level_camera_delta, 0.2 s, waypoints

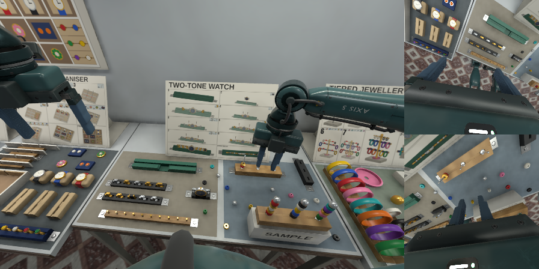R 190 366 301, -5 99 -12, 94 0 -35, 29. L -300 202 257, 0 100 1, 99 0 11, 110. Base. Camera 491, 0 64 77, 100 0 0

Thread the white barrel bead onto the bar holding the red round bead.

R527515455490506503500 L500500500 B500500500
